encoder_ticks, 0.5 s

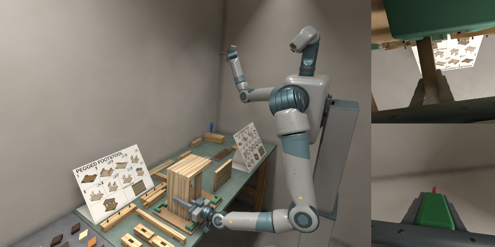R joints 71 21 6 79 -44 -60 -56, 773 -679 862, 52 -84 15, -28 0 96, 42. L joints -24 13 11 92 -12 22 -152, 495 413 114, 100 1 1, -1 100 0, 18. Torso joints 929. Base. Camera -95 1143 823, 56 -77 -31, -80 -59 1
2857,2282,2121,2950,1550,1370,1409,42,1779,2199,2175,3096,1911,2298,319,18,929,0,0,2048

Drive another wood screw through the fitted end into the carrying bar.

2813,2282,2216,2919,1578,1273,1399,32,1778,2205,2169,3097,1916,2290,329,0,931,0,0,2048
